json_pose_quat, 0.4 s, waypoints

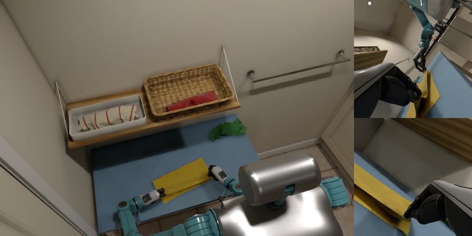R 431 43 36, 47 26 -84, 84 16 52, 0, tips 9 52 121, 20 40 121, 3 57 129. L 391 317 36, 32 -58 -74, -7 77 -64, 0, tips 14 -48 123, 22 -49 125, 3 -48 125. Base. Camera -164 346 1386, 60 -14 -79, -27 -96 -3
{"right": {"position": [0.431, 0.043, 0.036], "rotation": [0.109, 0.592, 0.755, 0.259], "gripper": 0.000, "thumb": [0.009, 0.052, 0.121], "index": [0.020, 0.040, 0.121], "middle": [0.003, 0.057, 0.129]}, "left": {"position": [0.391, 0.317, 0.036], "rotation": [0.142, -0.090, 0.930, -0.328], "gripper": 0.000, "thumb": [0.014, -0.048, 0.123], "index": [0.022, -0.049, 0.125], "middle": [0.003, -0.048, 0.125]}, "base": [0.000, 0.000, 0.000]}

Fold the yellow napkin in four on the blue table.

{"right": {"position": [0.426, 0.042, 0.027], "rotation": [0.111, 0.592, 0.755, 0.260], "thumb": [0.020, 0.079, 0.104], "index": [0.018, 0.024, 0.111], "middle": [0.005, 0.036, 0.117]}, "left": {"position": [0.386, 0.316, 0.030], "rotation": [0.141, -0.084, 0.931, -0.326], "thumb": [0.020, -0.080, 0.103], "index": [0.017, -0.023, 0.111], "middle": [0.006, -0.034, 0.117]}}
